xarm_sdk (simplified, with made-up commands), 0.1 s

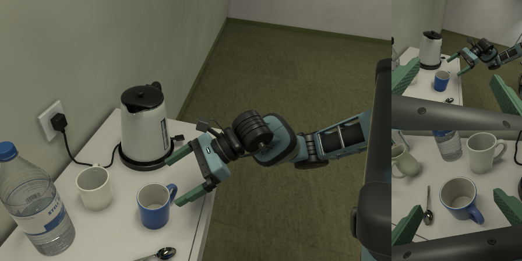R 459 11 142, 56 59 -58, 72 -69 0, 110. L 399 335 338, 25 -96 -13, -96 -26 4, 110. Camera 247 330 625, 36 -67 -65, -85 -52 6
right.set_servo_cartesian([458.9, 10.7, 141.6, -179.9, -54.2, 46.4])
right.set_gripper_position(850)
left.set_servo_cartesian([399.2, 335.2, 338.3, 164.1, -82.5, -59.1])
left.set_gripper_position(850)

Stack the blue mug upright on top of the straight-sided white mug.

right.set_servo_cartesian([463.9, 17.9, 129.8, -180.4, -53.1, 45.7])
left.set_servo_cartesian([399.1, 334.9, 338.6, 164.2, -82.5, -59.3])
